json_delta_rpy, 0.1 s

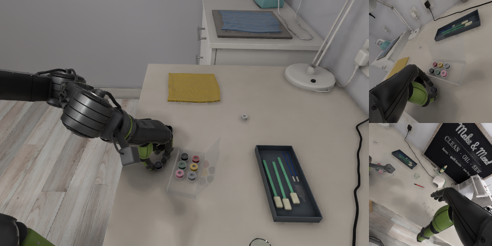R 398 -56 215, 0 0 -100, 100 0 0, 96, tips 15 -12 123, 21 106 124, 4 106 125, -13 107 122, -28 104 102. L 487 247 17, 5 3 -100, -79 -61 -5, 8, tips 15 -29 125, 15 -61 126, 6 -44 74, -10 -40 66, -21 -39 60. Camera 544 -120 465, 0 75 -66, 100 1 2

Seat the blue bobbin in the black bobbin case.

{"left": {"grip": 0.00, "thumb": {"thumb_x": 0.0, "thumb_y": -1.3, "thumb_z": 0.1}, "index": {"index_x": 0.1, "index_y": 1.0, "index_z": 0.2}}}
